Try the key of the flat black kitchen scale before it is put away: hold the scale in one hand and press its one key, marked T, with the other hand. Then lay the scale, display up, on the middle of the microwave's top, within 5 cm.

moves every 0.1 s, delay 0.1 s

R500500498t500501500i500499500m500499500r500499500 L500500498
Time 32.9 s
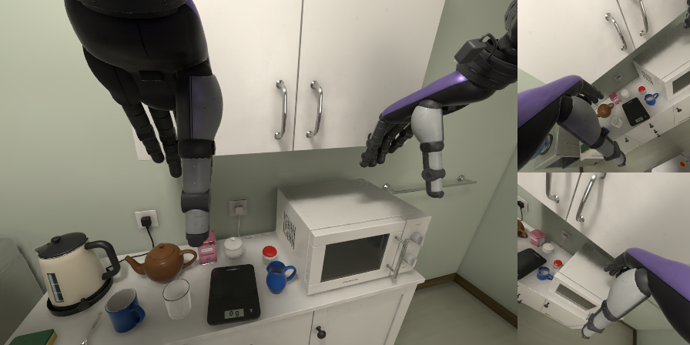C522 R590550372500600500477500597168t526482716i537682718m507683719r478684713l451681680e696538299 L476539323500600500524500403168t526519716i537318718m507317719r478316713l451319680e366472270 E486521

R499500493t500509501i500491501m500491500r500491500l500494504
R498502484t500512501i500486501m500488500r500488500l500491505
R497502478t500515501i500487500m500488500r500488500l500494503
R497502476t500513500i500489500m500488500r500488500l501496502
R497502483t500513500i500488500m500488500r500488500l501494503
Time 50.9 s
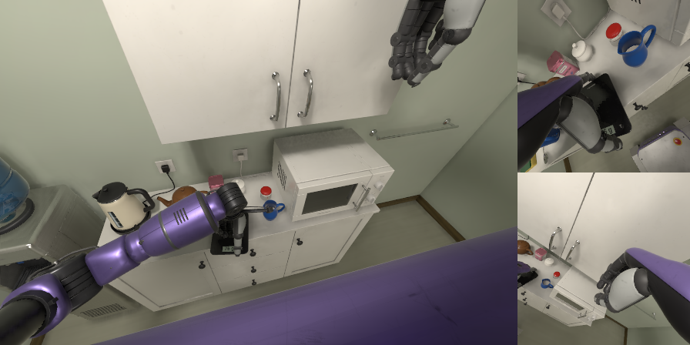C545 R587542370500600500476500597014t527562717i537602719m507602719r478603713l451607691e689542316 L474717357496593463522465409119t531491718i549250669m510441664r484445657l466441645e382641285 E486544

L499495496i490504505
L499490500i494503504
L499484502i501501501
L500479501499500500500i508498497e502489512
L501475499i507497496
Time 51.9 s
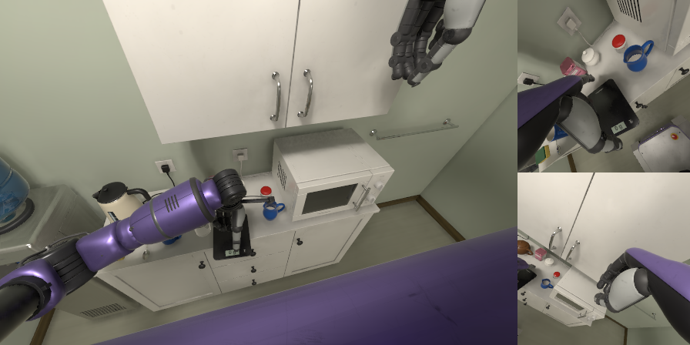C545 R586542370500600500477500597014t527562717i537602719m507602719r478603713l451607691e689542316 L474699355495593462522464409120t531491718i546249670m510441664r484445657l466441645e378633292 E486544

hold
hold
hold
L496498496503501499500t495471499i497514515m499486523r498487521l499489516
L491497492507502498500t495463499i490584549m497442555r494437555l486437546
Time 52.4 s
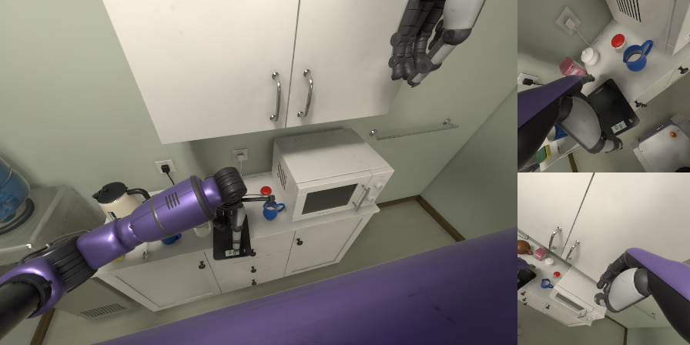C545 R587542370500600500477500597014t527562717i537602719m507602719r478603713l451607691e689542316 L474699355495592461522463410119t531490718i547250670m510441665r484445658l466441646e379632293 E486544

L485496485511504496500t496472499i490587546
L481496480515505495500t499487500i494564525m498462525
L479496479516504495500i499526504
L480497479516504495500i500514500
L481499481515504495500i500511500e456501462
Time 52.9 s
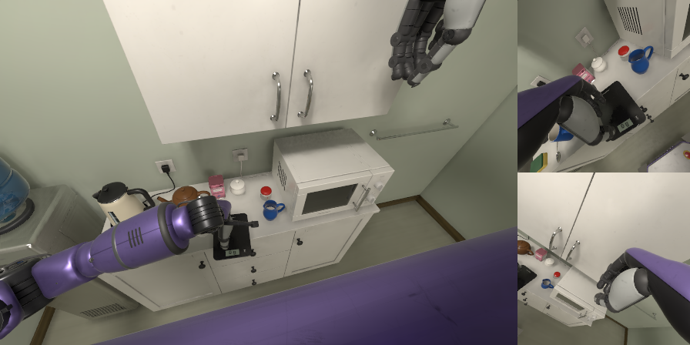C545 R587542370500600500476500597014t527562717i537602719m507602719r478603713l451607691e690542316 L466697350500599484513484402066t526454718i537341720m507383719r478382712l452379691e360635279 E486544

L482501482515503495500i500512500e459500461
L484503484515503495500i500512500e464500459
L486504486516502495500i500512500e469501457
L489506488517501496500i500512500e476503459
L492509488517501497500i500512500
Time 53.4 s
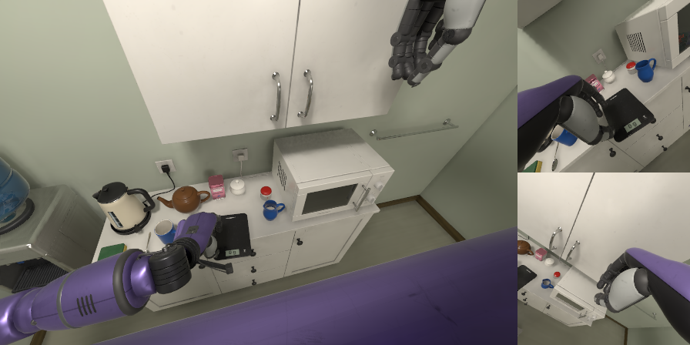C545 R587542370500600500476500597014t527562717i537602719m507602719r478603713l451607691e689542316 L457697344509598520507519402054t526453718i537363719m507383719r478382712l452378691e338637255 E486544

L495511490517501498500i500512500
L498512490518500498500i500512500
L502513486518500499500t500498499i500500499
L505514482518500500500t501493498i500500499m500502499e507516473
L507514477518499501500t500501500i500504500m500499500e511517476
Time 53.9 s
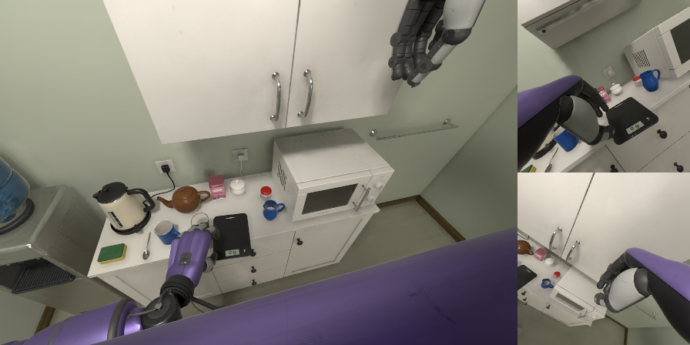C545 R586542370500600500476501597014t527562717i537602719m507602719r478603713l451607691e689542316 L456701340512585551506551414046t526452717i537377719m507383719r478382712l452378691e334643233 E486544

L508514474518498501500m500499500e515518478
L509515475518498501500e519519483
L510516479518498501500e523520489
L512518485517498501500e528521496
L512519490517497502500e533521502
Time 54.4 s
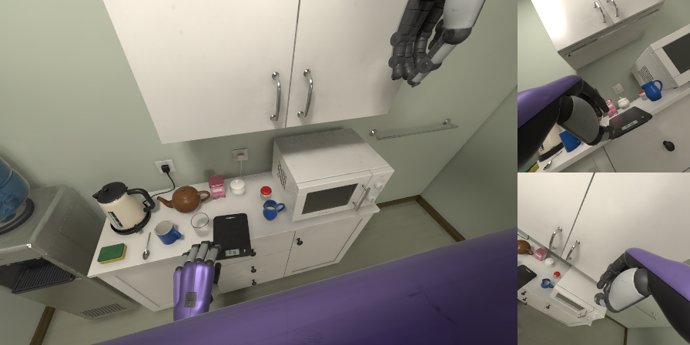C545 R586542370500600500476500597014t527562717i537602719m507602719r478603713l451607691e689542317 L460707331508561579507578438045t526453718i537383719m507383719r478382712l452378691e342653220 E486544

L513520493516497502500
L514520495516497503500
L514521497515497503500
L515521499515497503500
L515520501514497504500
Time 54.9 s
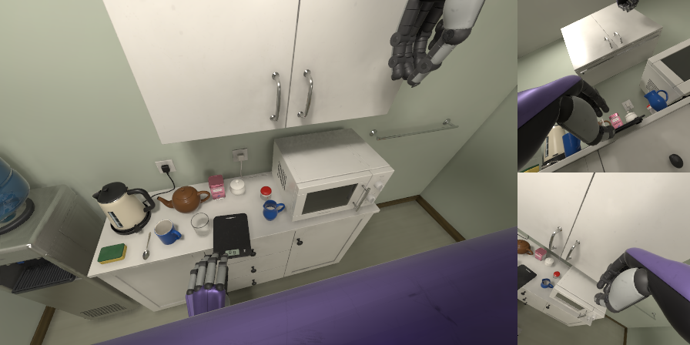C545 R586542370501600500477500597014t527562717i537602719m507602719r478603713l451607691e689542317 L466715328503529596506595471045t526453718i537383719m507383719r478382712l452378691e363665220 E486544

L514520502513496504500
L513519503511496504500
L512516504509497504500
L508511504504497503500e534506503
L505507503500498502500e519504496
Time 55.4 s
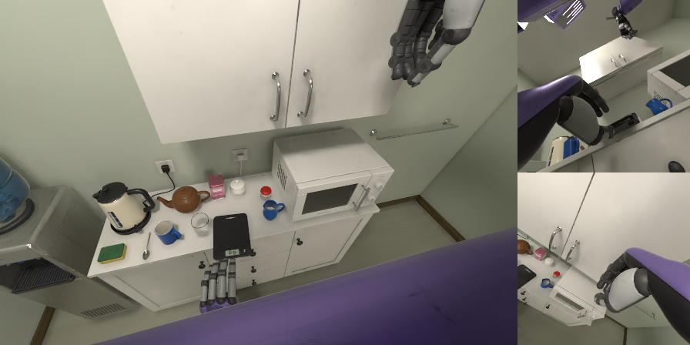C545 R586542370501600500477500597014t527562717i537602719m507602719r478603713l451607691e689542317 L472723329498498600501600502045t526453718i537383719m507383719r478382712l452378691e394674226 E486544

L503504500e504502496
L501501498497499500500
hold
hold
hold
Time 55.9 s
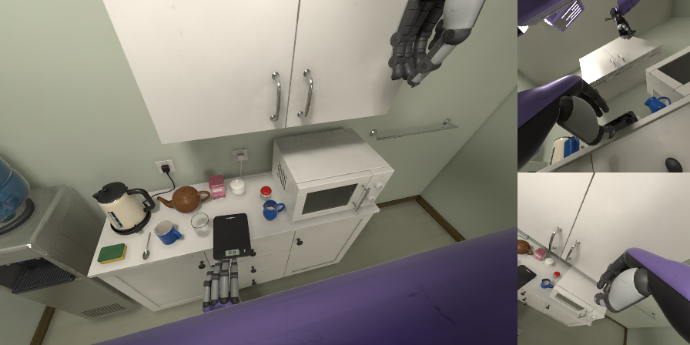C545 R586542370501600500477500597014t527562717i537602719m507602719r478603713l451607691e689542316 L473725330496499600500600501045t526453718i537383719m507383719r478382712l452378691e400675225 E486544

hold
L500499503
L499499508
L498499514
L497499517
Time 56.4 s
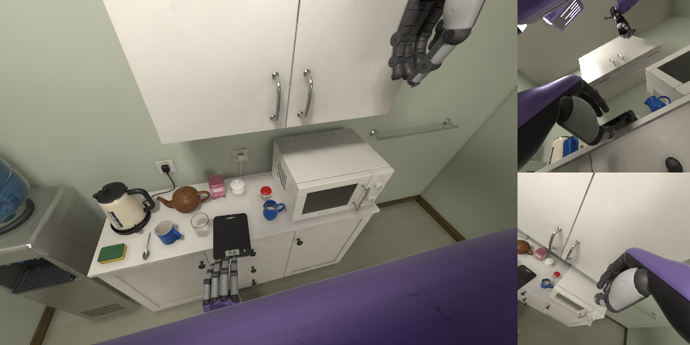C545 R586542370500600500477500597014t527562717i537602719m507602719r478603713l451607691e689542316 L473725332496499600500600501045t526453718i537383719m507383719r478382712l452378691e400675225 E486544

L497499518
L498499517
L498499516
L498499515
L498499511
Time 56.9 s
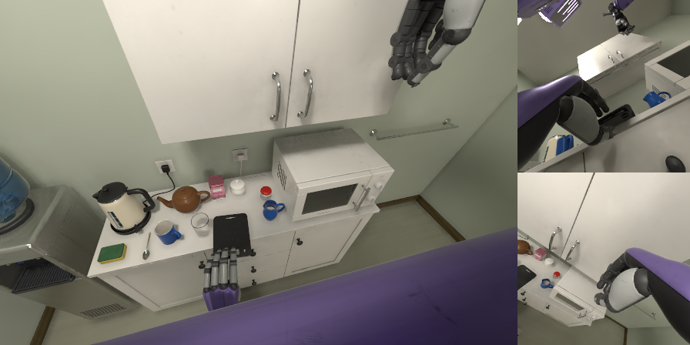C545 R586542370501600500477500597014t527562717i537602719m507602719r478603713l451607691e689542316 L471725342496499600500600501045t526453718i537383719m507383719r478382712l452378691e402674231 E486544

L499499507
hold
hold
hold
R496500492501498502500e500501500 Lt500495500i500504500m500505500r500504501l500505500
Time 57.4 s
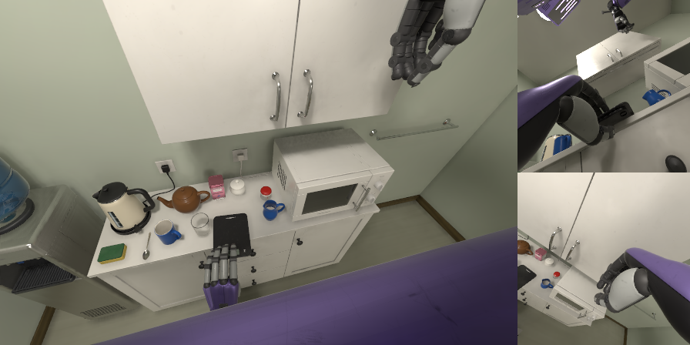C545 R586542370500600500477500597014t527562717i537602719m507602719r478603713l451607691e689542316 L471725345496499600500600501045t526453718i537383719m507383719r478382712l452378691e403674233 E486544

R492502483501495504500e506499490
R487504472502492506500e511503483 Lt500495500i500505500m500505500r500505500l500505500
R482504464503490508500e514508479 Lt500496500i500504500m500505500r500506500l500506500
R478505461502489509500e513508479 L500499499t500496500i500505500m500505500r500506500l500506500
R477505462501488509500 Lt500496500i500505500m500505500r500505500l500506500
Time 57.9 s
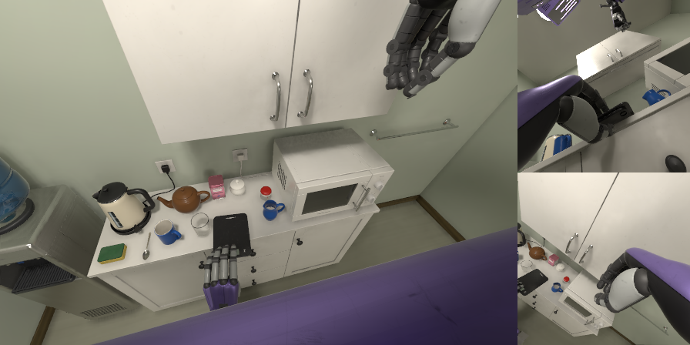C545 R579545359492600503464494593014t527562717i537602719m507602719r478603713l451607691e695542307 L471725345496500600500600500031t526447718i536389719m507390719r478389713l452387691e402674233 E486544

R475503463499488509500 Lt500496500i500505500m500505500r500506500l500506500
R474502464498488509500 Lt500496500i500505500m500505500r500506500l500506500
R472501466497487508500 Lt500496500i500505500m500505500r500506500l500506500
R470500466496487506500 Lt500495500i500505500m500505500r500506500l500506500
R468499469495488505500 Lt499495500i500505500m500505500r500506500l500506500
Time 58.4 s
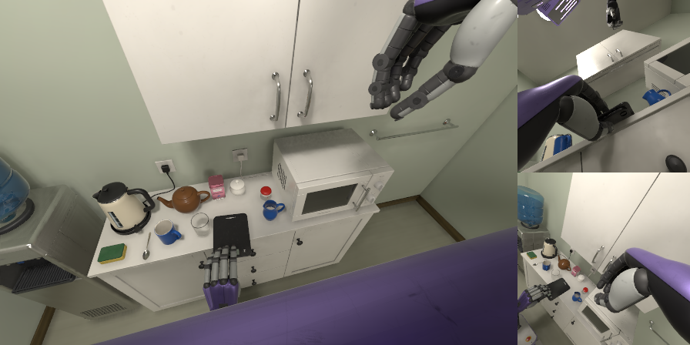C545 R564547340480598500445489583014t527562717i537602719m507602719r478603713l451607691e700544297 L471725345496499600500600501017t527440718i536397719m507398719r478399713l452396692e402674233 E486544

R465499471494488503500 Lt499500500i500505500m500505500r500506500l500506500
R463500472494489501500e470497551 Li500505500m500501500r500501499l500505500
R462500474494490499500e464494556 Li500506500
R460501476494491498500 L500498499501500500500t501491498i500503499m500502499r500502499
R460503479494493497500 L500495499503501500500t502478494i499509496m501506498r501502499
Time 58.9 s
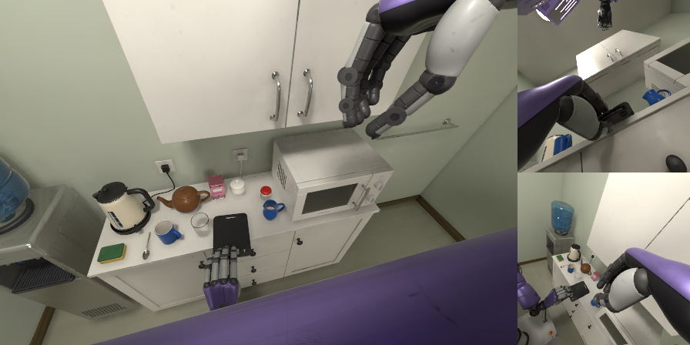C545 R545547325481597488430495572014t527562717i537602719m507602719r478603713l451607691e690540316 L471724345496499600500600501012t526441718i537403720m507401719r478402713l451404692e402674233 E486544

R460506482495495495500 L500490498505501500500t503466488i499514493m501509496r501503499
R461508483497497494500 L501485498507500500500t504464487i499517493m501509496r501504499
R461512484498499493500 L502480497509500500500i499519493m500510496l501502499
R461516486499501492500 L502476497511500500500
R463521491500504491500 L503471499510502500500t502468488i499522491r500503499e507498511
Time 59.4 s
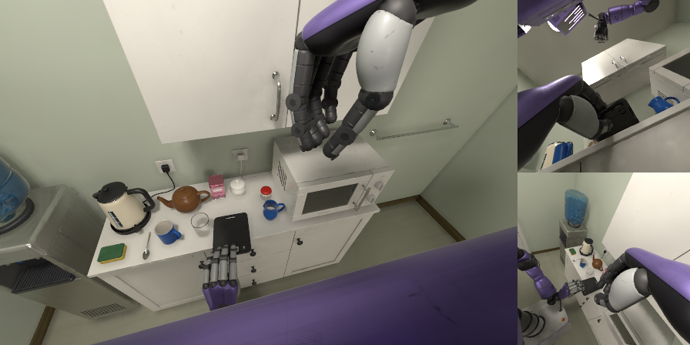C545 R525553317495598480427510568014t527562717i537602719m507602719r478603713l451607691e660529344 L471717344497488599499599512007t528435717i537400720m507403720r479405712l452405691e404673235 E486544

R464526495501506490500 L505465502508504499500t501469489i498524490m501510495r500503499e494497506
R469530497503508489500 L507459503506507499500e479495508
R474533500505509490500 L510456503505510499500e472492514
R480534504506509491500e461487509 L512454505505512499500e472490519
R486536508506510492500e471482502 L515454506506513499500e476489523
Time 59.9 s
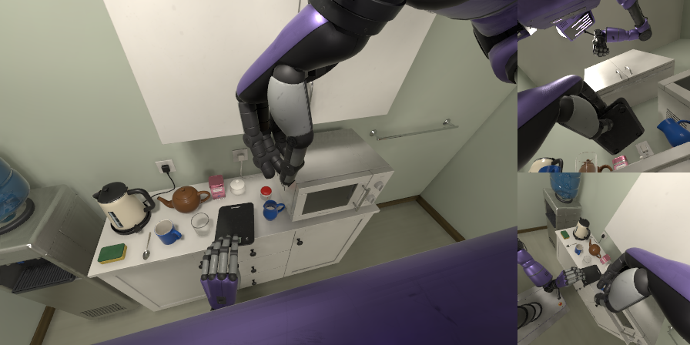C545 R509569317514597480442524577014t527562717i537602719m507602719r478603713l451607691e625516359 L476697346507481598502598519007t528434717i536399721m507403720r478406712l452405691e392671236 E486544

R492538511507510493500e477487501 L516455506507513499500t500470489i500525490m501511495e481487527
R496539513508510494500e483487499 L516456506507513498500
R501538516508509495500e488495501 L516455506506514498500
R506536518508508496500e493509505 L517455506506513499500e485480536
R510536519508507497500e500505502 L517455506505513499500e487479537
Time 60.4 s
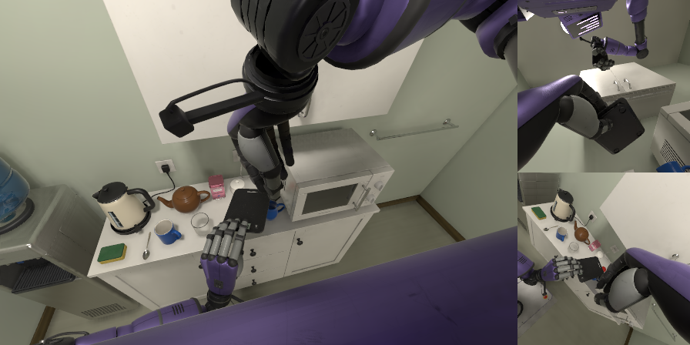C545 R507591325528595485461525589014t527562717i537602719m507602719r478603713l451607691e608504358 L486674349529477593508597521007t529435717i538399720m508403720r478406712l452405691e376664245 E486544

R514536520507506498500e505499498 L517455507505513498500
R515533520507506498500 L518455506505513499500t498470489r500503499
R517532520507505499500 L520457506505514499500
R517530520506504499500 L521461507504513499500
R516527519506503499500 L521466508503512499500
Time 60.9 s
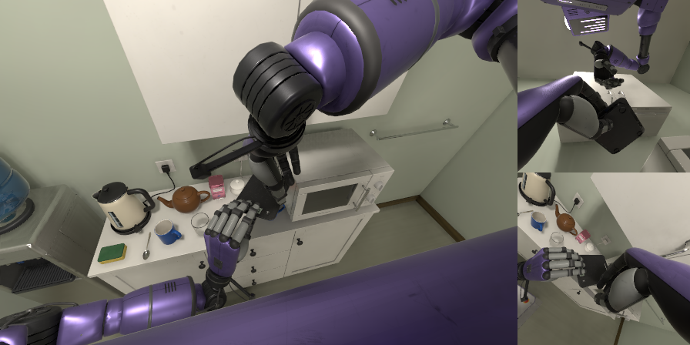C545 R514610337532594491473518594014t527562717i537602719m507602719r478603713l451607691e607506359 L497651353549475583514597522007t529435717i538400720m508403720r478406712l452405691e366653259 E486544

R513520513505502499500 L517474505503509499500
R508512506503502500500 L511482502503506499500
R504505502502501500500 L506490499502503499500
R502501500502500500500
Lt497470489m500511494
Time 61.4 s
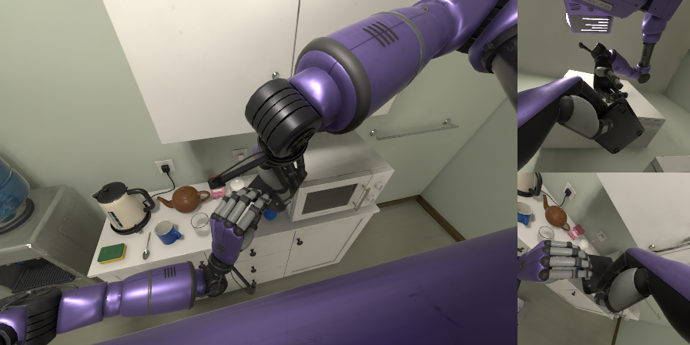C545 R519618344533594494476515596014t527562717i537602719m507602719r478603713l451607691e609512361 L504642355559474577516597521007t529435717i538400720m508403720r478406712l452405691e364647267 E486544

L500498499
L501498499502500499500
hold
R499500498
R498504498498501497500 L500498499
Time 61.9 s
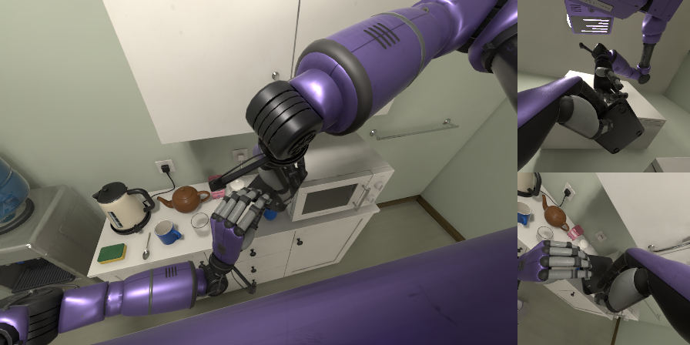C545 R519618344533594495476514596014t527562717i537602719m507602719r478603713l451607691e609512361 L504642355558473577516596522007t529435717i538400720m507403720r478406712l452405691e365647268 E486544

R496509499497501494500 Lt496471489i497525490r501504499
R494515500496501492500e479507506
R493516500496501492500e475499503
R495514499497501494500e480496501
R498510498499500497500e489498500 L501498498502500499500
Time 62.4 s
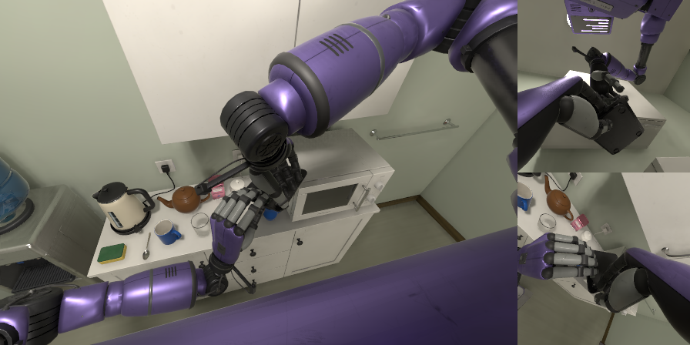C545 R517625344545588487481524595014t527562717i537602719m507602719r478603713l451607691e599512362 L504642355558473577516596522007t528435717i535400720m507404719r478406713l452405691e365647267 E486544

R500508497e498503501 L501498498
R502506498
R501505498
R501505497
R501505497
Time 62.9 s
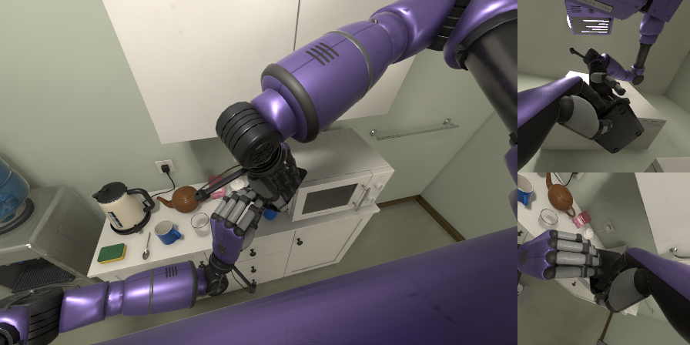C545 R517629344546588487481524595013t527562717i536601719m507602719r478603713l451607691e595511362 L504641355558472576516596522007t527436717i535401720m507404719r478406713l452405691e365648268 E486544

R501504497
Ri500502501
R500500497
R500496498i501502501
R499492498
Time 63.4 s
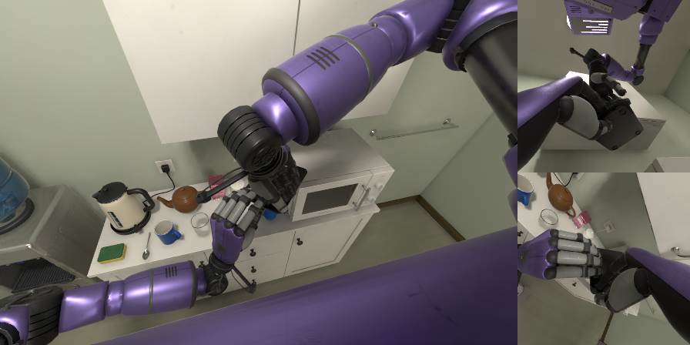C545 R518630344546588487481524595013t527562717i536601719m507602719r478603713l451607691e595512363 L504641355558472576516596523008t527437717i535402720m507404719r478406713l452405691e365647268 E486544

R498487499
R498484499i500501500 Lt497469489i500522491r500505498
R498483499i499500500
R498486499
R499492499i500499500
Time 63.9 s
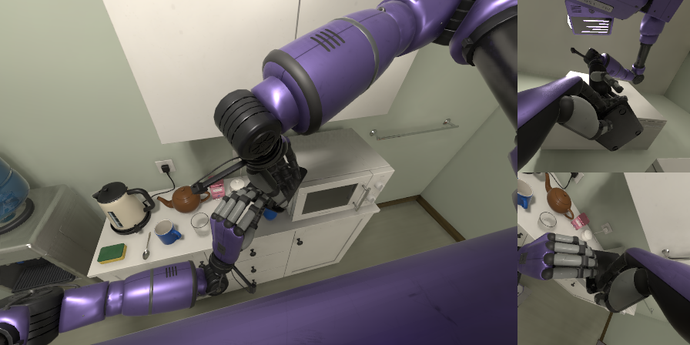C545 R517622344546588487481524595014t527562717i537603720m507602719r478603713l451607691e596508362 L504641355558472576517596522008t527437717i537402720m507404719r478406713l452405691e365648268 E486544

hold
hold
hold
hold
hold
